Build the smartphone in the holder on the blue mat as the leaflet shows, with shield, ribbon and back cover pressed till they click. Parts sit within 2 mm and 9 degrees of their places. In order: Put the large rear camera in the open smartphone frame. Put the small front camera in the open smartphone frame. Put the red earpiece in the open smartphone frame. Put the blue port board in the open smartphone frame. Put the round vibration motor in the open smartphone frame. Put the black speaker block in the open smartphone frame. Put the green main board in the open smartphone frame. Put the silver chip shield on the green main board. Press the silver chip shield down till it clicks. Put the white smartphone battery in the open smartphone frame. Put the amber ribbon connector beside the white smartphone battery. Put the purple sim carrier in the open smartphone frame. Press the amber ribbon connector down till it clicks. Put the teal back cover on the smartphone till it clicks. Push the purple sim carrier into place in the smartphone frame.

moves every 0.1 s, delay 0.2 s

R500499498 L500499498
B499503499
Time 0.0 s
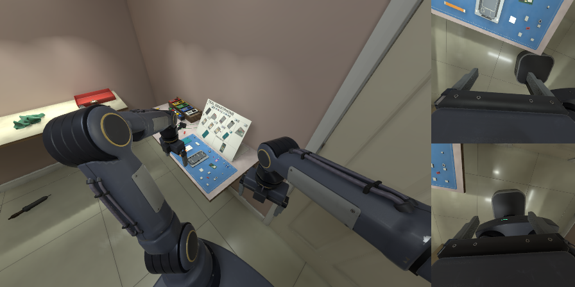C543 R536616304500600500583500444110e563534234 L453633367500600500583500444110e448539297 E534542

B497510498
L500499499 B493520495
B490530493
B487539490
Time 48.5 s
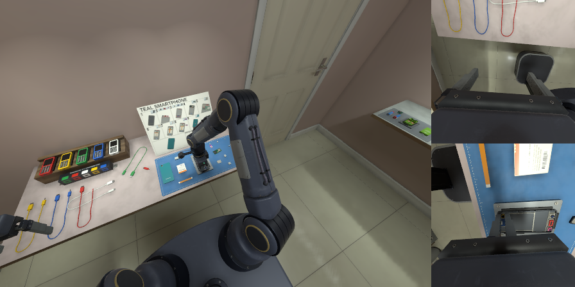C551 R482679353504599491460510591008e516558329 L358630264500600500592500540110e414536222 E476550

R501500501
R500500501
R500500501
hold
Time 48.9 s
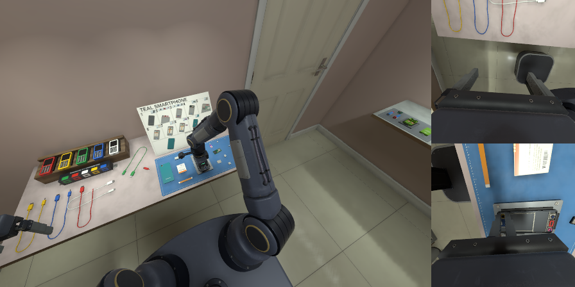C551 R482680353504599491460510591008e516558330 L358630264500600500592500540110e414536222 E476550

hold
hold
R501501500
hold
hold
R500501500501500500505
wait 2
R501501500
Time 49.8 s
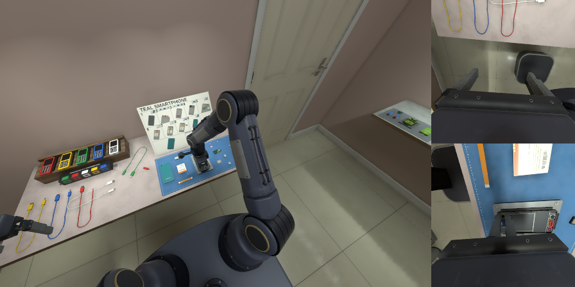C551 R482680353504599491460510591009e516558330 L358630264500600500592500540110e414536222 E476550

hold
hold
R501496499
R500492501500503500500
R497489512500519499500
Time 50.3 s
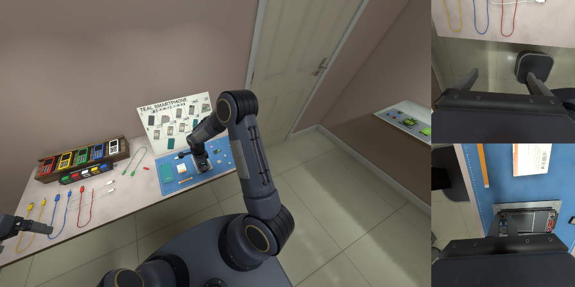C551 R481680353504600491460510591013e516558330 L358630264500600500592500540110e414536222 E476550

R493489524501537498510
R490492534501549498500
R489496538502552498500
R488499541503553498500
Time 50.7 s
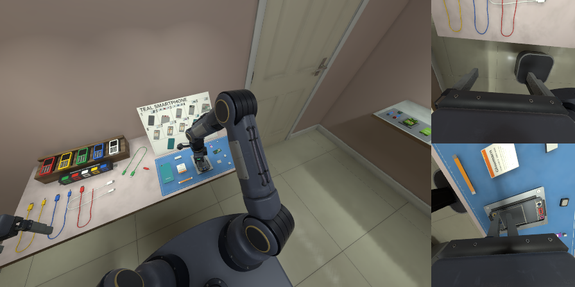C551 R479675360503600491494510599013e515558329 L358630264500600500592500540110e414536222 E476550

R488500542503552498500
R488502542504552498500
R489504542504552498500
R489508538505549498500
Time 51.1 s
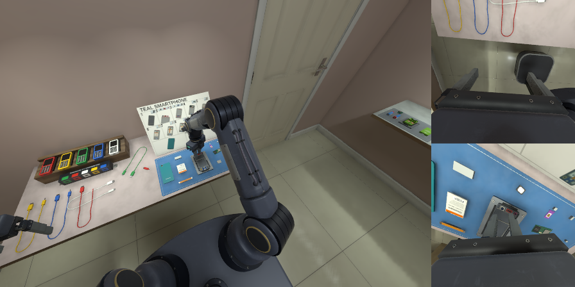C551 R474675377500600493563505577023e507564331 L358630264500600500592500540110e414536222 E476550

R492511531505541499500
R495508518503525500500
R499503507501511500500
R501499500
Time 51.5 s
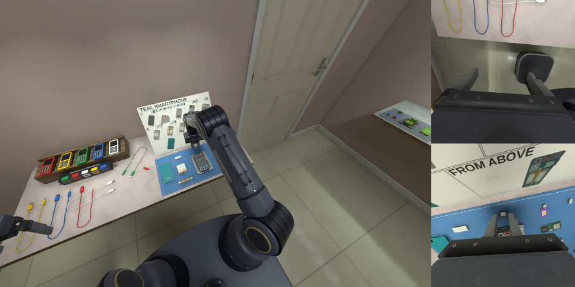C551 R470679392500600500597500523023e499575333 L358630263500600500592500540110e415536222 E476550

hold
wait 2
R501499498
R502500497501499500500
R501504497
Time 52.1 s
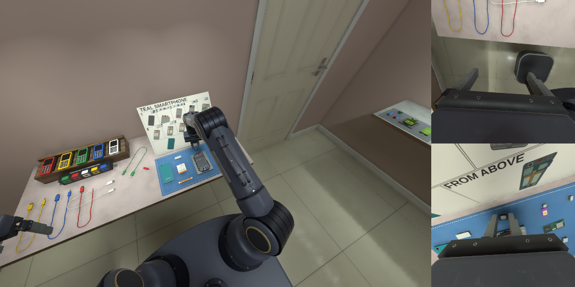C551 R470679393500600500598500519023e498577334 L358630263500600500592500540110e415536222 E476550

R501507499500499500500e496506500
R501507500
R501505500
R501502499
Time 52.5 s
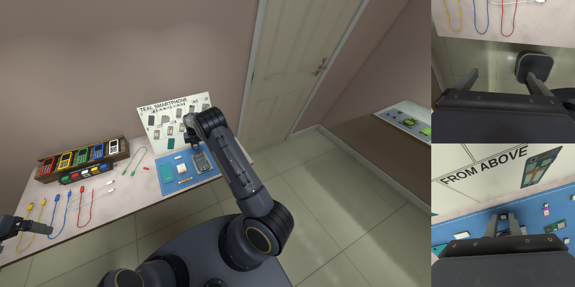C551 R470681392500600500598500520023e497577333 L358630263500600500592500540110e414536222 E476550

hold
hold
R501499500500500500491
hold
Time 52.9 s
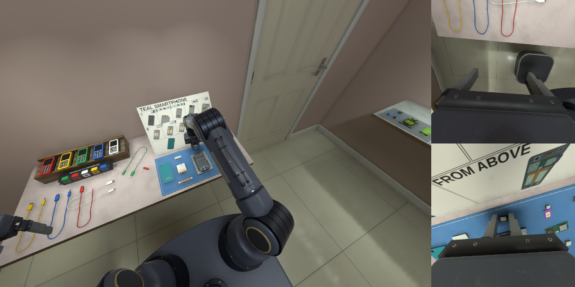C551 R470682392500600500598500521023e496578334 L358630263500600500592500540110e415535222 E476550

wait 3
R501499499
hold
R501499499500500501497
hold
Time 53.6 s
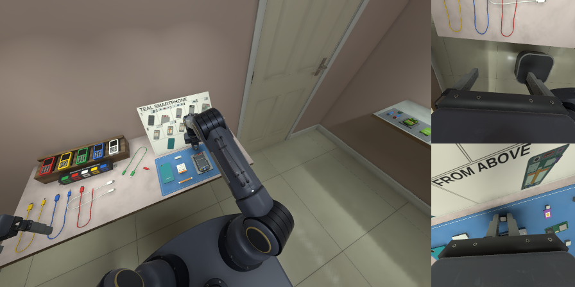C551 R470682392500600500598500521017e496578334 L358630263500600500592500540110e415535222 E476550

hold
hold
R501494499
R502488498500497500500
R507484489500482500500
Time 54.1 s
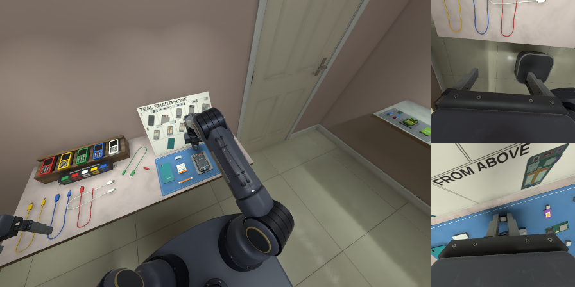C551 R470682392499600500598501521017e497577334 L358630263500600500592500540110e415535222 E476550

R513485478499464501500
R518488469498452502500
R521492464498449502500
R522496461498447503500
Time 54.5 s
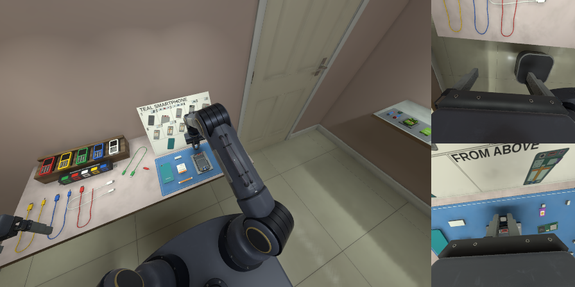C551 R472677387499600499590501544017e501571332 L358630263500600500592500540110e415536222 E476550

R522497460498446503500
R522499461498447504500
R521501462499448504500
R520506464499451504500
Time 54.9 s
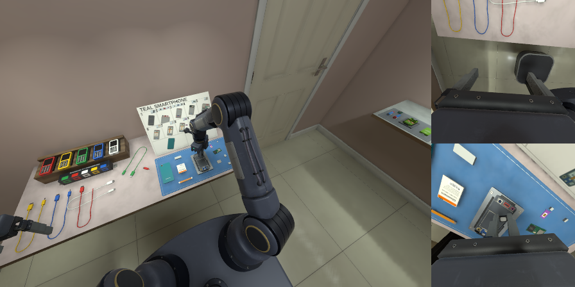C551 R480675372497600495536505593017e514560330 L358630263500600500592500540110e414536222 E476550

R517508469499456504500
R510506482499474503500
R504502494500490501500
R501500499
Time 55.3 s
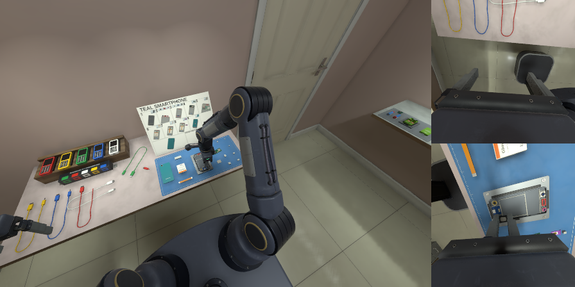C551 R488677358496600492467506594017e526556330 L358629264500600500592500540110e414536222 E476550

hold
hold
hold
hold
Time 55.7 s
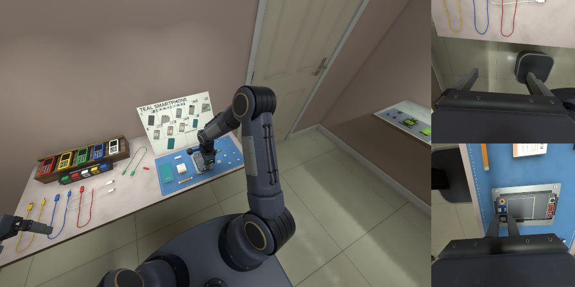C551 R489677356496600491459506591017e527556331 L358629264500600500592500540110e414536222 E476550

hold
R501502499499500500500
R501504499
R501504499
R501502500
hold
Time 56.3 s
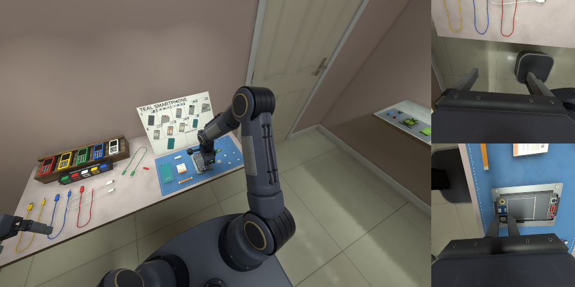C551 R489679356496599490459507591017e527557331 L358629264500600500592500540110e414536222 E476550

R501500500
R501500500
R502500501
R502500501501500498500
R501500500502500496500
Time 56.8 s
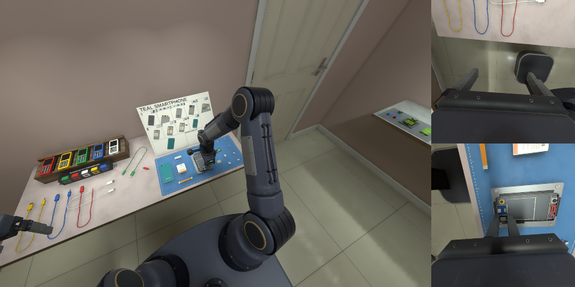C551 R489679357496599490459507591017e526557332 L358629264500600500592500540110e414536222 E476550

R501500500502500495500
R501501500502500495500e484499495
hold
R501500500501500499500
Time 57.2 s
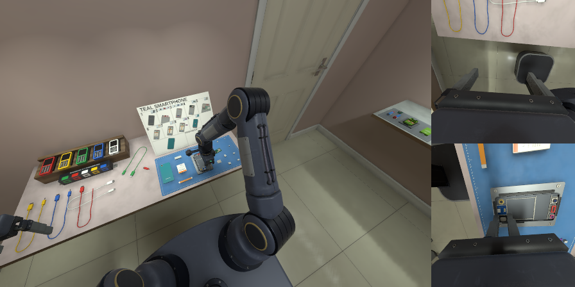C551 R489679357501600492459508591017e523557331 L358630264500600500592500540110e414536222 E476550

hold
hold
R501500500500500500505
hold
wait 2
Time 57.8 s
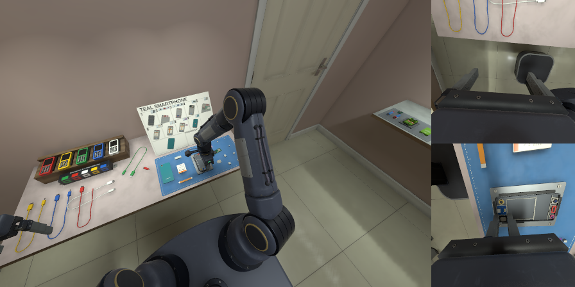C551 R489679357503600493459508591017e520557330 L358630264500600500592500540110e414536222 E476550

hold
hold
R501496499
R503492502
R509489514501498501500
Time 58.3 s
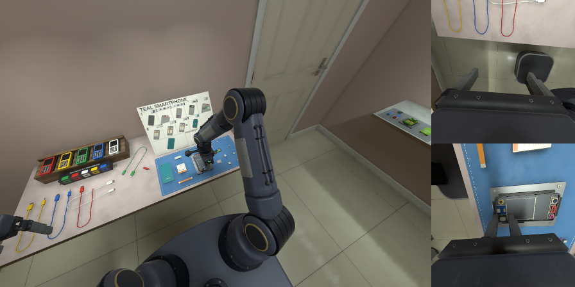C551 R489679357504600493459508591022e520557330 L358630264500600500592500540110e414536222 E476550

R516489528502495502500
R522492539502494502500
R525496544503494502500
R527501546503494501500
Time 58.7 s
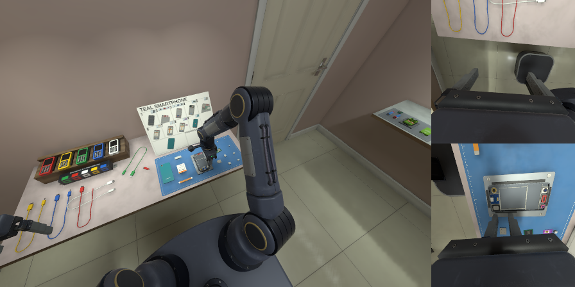C551 R493675365502600495455506589022e525556330 L358629264500600500592500540110e414536222 E476550

R526504545503494501500
R522508540502495501500
R518511531502496501500
R510508516
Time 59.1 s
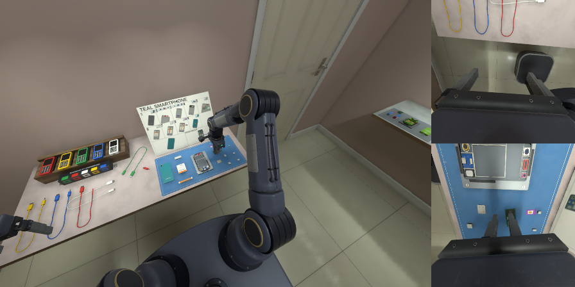C551 R504676383501600499448502585022e533561336 L358629264500600500592500540110e414536222 E476550

R504503506501499501500
hold
R501499499
R501500499
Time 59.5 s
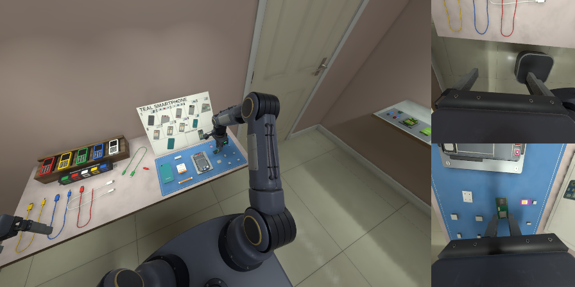C551 R507679390500600500445500584022e535566340 L358629263500600500592500540110e414536222 E476550

R501504499
R501509499
R500509499
R500505500
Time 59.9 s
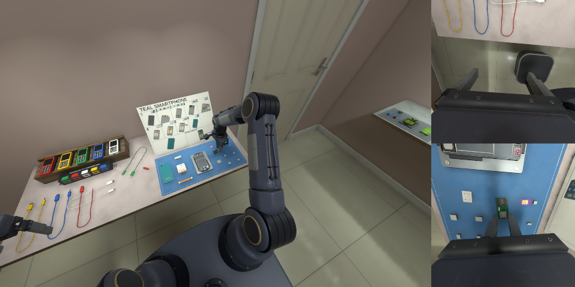C551 R507680390500600500445500584022e536567340 L358629263500600500592500540110e414536222 E476550

R500501500501499500500
hold
hold
R501500499
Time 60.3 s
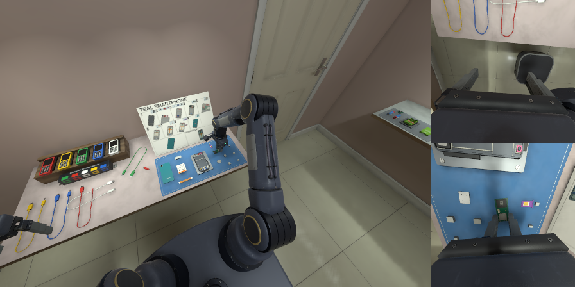C551 R507682390500600500445500583022e535568341 L358629263500600500592500540110e414536222 E476550

R501500499500500500491
hold
hold
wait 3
R500499499500500500496
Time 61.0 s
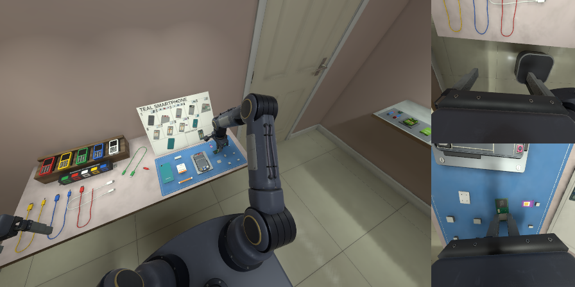C551 R507682389500600500445500583016e535568341 L358629263500600500592500540110e414536222 E476550

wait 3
R501494500
R499487498500501500500
R485482492501503503500
R470482484503505505500
R457487477504507507500
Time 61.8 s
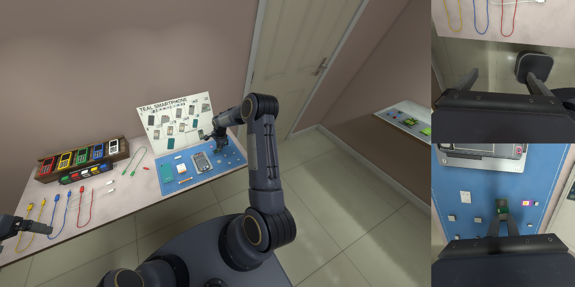C551 R507680389500600500445500584016e535567340 L358629263500600500592500540110e414536222 E476550

R451494472503508507500
R453502474503508507500
R460507478502507507500
R477506487
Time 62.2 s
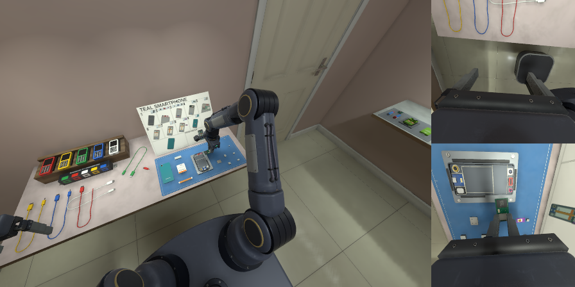C551 R491675381492600505453492588016e530561335 L358629264500600500592500540110e414536222 E476550

R492503494
hold
hold
R501501500
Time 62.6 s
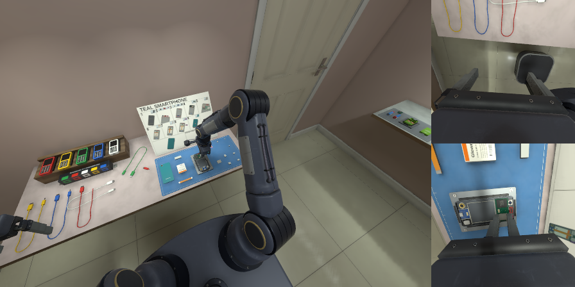C551 R480677375486599508459488591016e525560334 L358630264500600500592500540110e414536222 E476550

R501504500
R502504500
R502503500
R502501500
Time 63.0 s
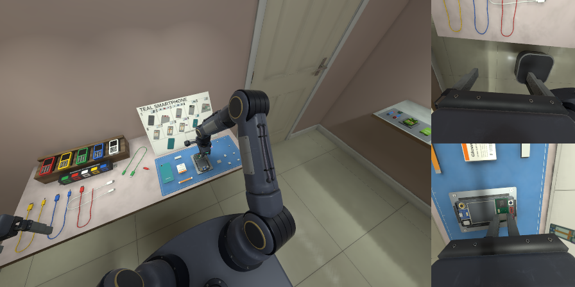C551 R480678375486599507459488590016e525561334 L358629264500600500592500540110e414536222 E476550

R503500500
R503499500501500499500
R502500500502501497500e488497495
R502500500503501495500
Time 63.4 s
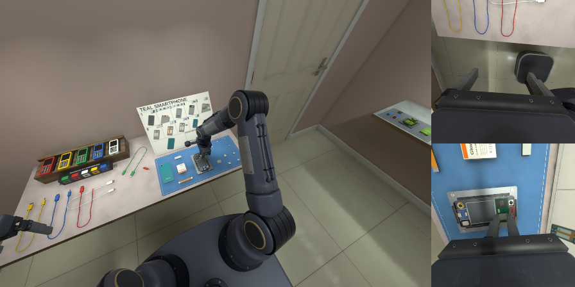C551 R481679376486599507459488590016e525561335 L358630264500600500592500540110e414536222 E476550

R501500500503500493500
R501500498503500495500
R502500497
hold
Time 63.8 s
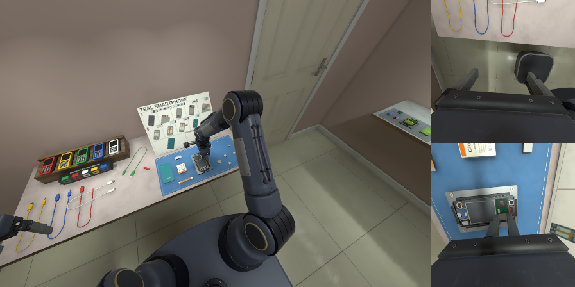C551 R481679376492599511459487590016e519560332 L358630264500600500592500540110e414536222 E476550

hold
R501500499
hold
hold
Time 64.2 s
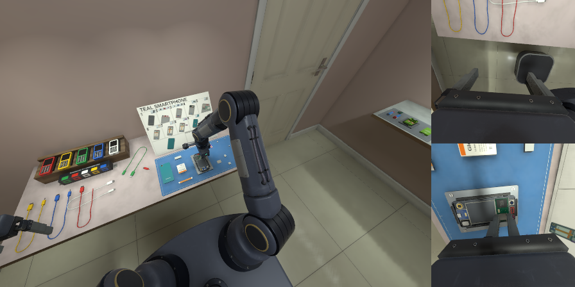C551 R481679375494599513459486590016e517560331 L358630263500600500592500540110e414536222 E476550

R501500499499500500510
R501500499499500500503
hold
hold
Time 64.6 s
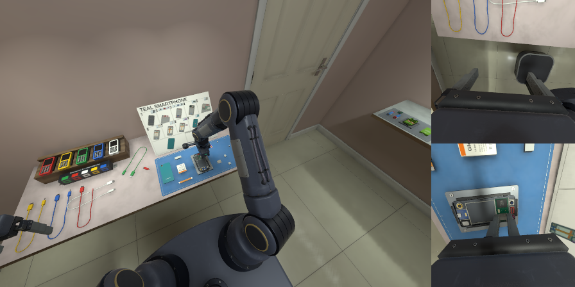C551 R481679375494599512459487590016e517560332 L358630263500600500592500540110e414536222 E476550

hold
hold
hold
hold
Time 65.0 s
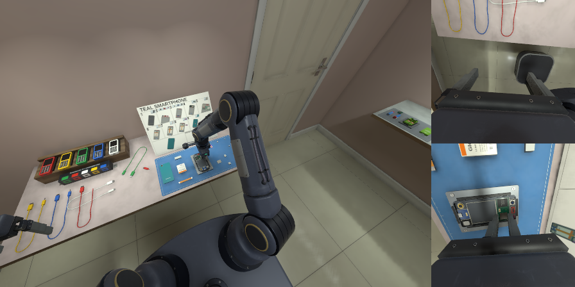C551 R481679375494599511459487590019e517560332 L358630264500600500592500540110e414536222 E476550

R501496499
R504492499500500500507
R517488495498500499500
R533489490496501498500
R546493487495502498500
R550500486494501497500
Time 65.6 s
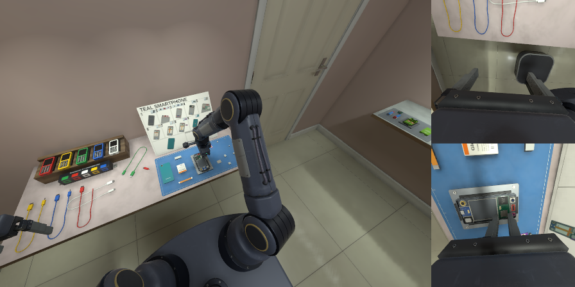C551 R483677374495599510459489591019e520558331 L358630264500600500592500540110e415536222 E476550

R545508487494501497500
R535512490495501498500
R521510494
hold
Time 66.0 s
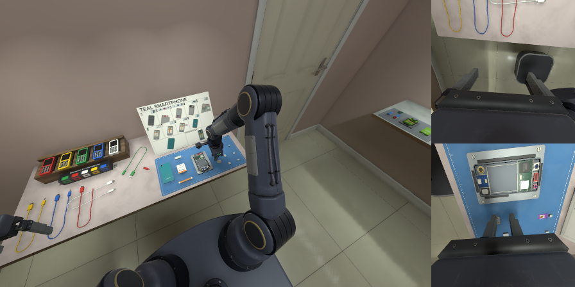C551 R502676369499600503460497592026e530555330 L358630264500600500592500540110e414536222 E476550

hold
R500499499
R501500499
R500504499
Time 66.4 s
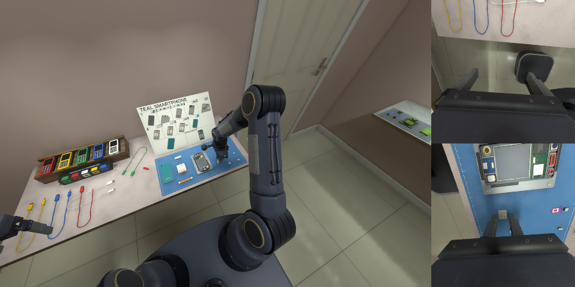C551 R507679368499600500461500592026e533556331 L358630264500600500592500540110e414536222 E476550

R500509499
R500509499
R501506499
hold
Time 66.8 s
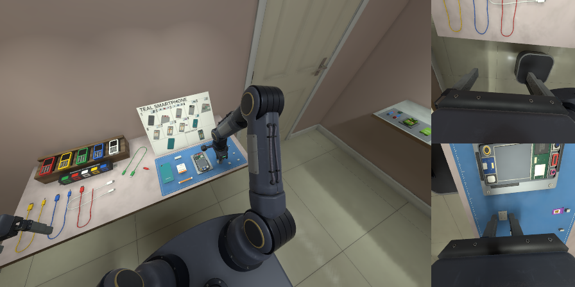C551 R507681368500600500461500592026e532557332 L358630264500600500592500540110e414536222 E476550

hold
R500499499500501500491
hold
hold
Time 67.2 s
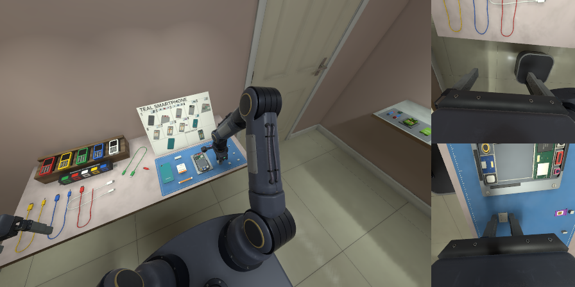C551 R507683367500600500461500592026e532558333 L358630264500600500592500540110e414536222 E476550

R501500500
R501500500500499500496
hold
hold
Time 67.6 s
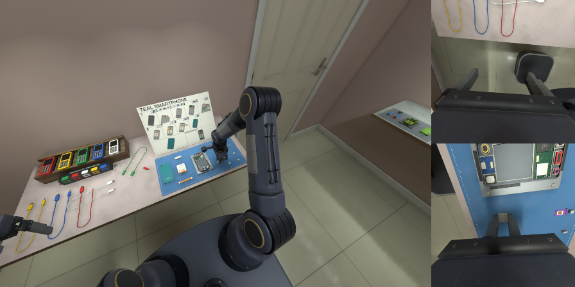C551 R507682367500600500462500592019e532558333 L358630264500600500592500540110e414536222 E476550

R501494499
R499488499500503500500
R490484501500516500500
R480485503500531501500
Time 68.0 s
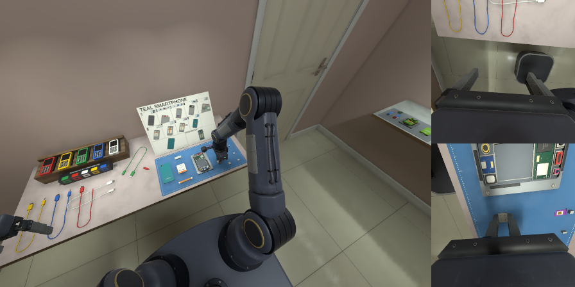C551 R507682367500600500461500592019e532557332 L358630264500600500592500540110e414536222 E476550

R472488504499541501500
R467492504499545501500
R464496504498546502500e464504494
R463498504498547502500e463506494
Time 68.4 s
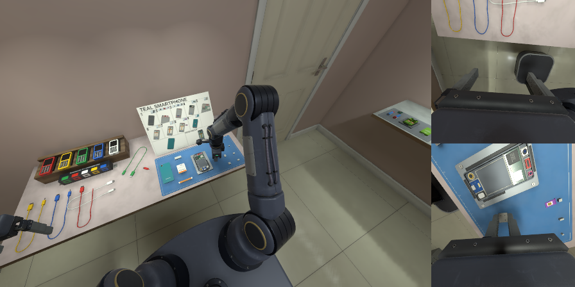C551 R500676369499600500497500600019e526555329 L358630264500600500592500540110e414536222 E476550

R464500505498546502500
R464502504498546501500
R468505504498543501500
R473507503498538501500
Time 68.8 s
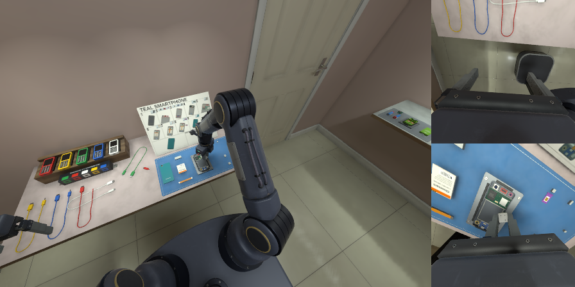C551 R484675371496600499560503580019e512557327 L358630264500600500592500540110e414536222 E476550

R485506502499523501500
hold
hold
R502499499500500500500
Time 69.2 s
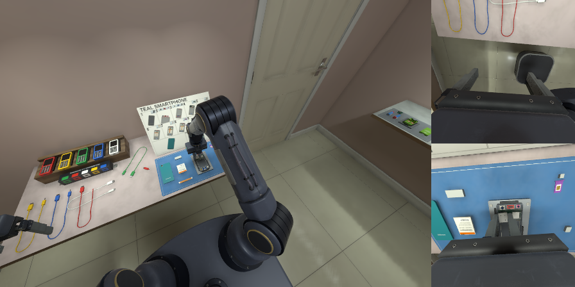C551 R473678372495600498591506541019e501562325 L358630264500600500592500540110e415536222 E476550

hold
hold
R501501500
R501503500501500499500
R501503500
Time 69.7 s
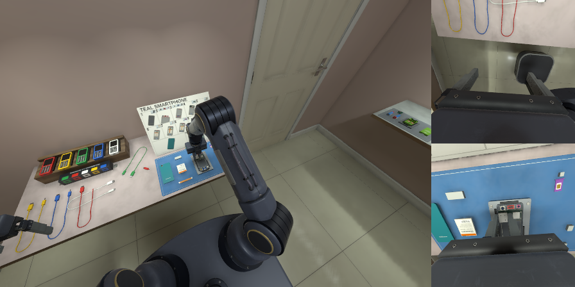C551 R473678372495600498592506540019e501562325 L358630264500600500592500540110e414536222 E476550

R501502499
hold
R501501499
R501500500
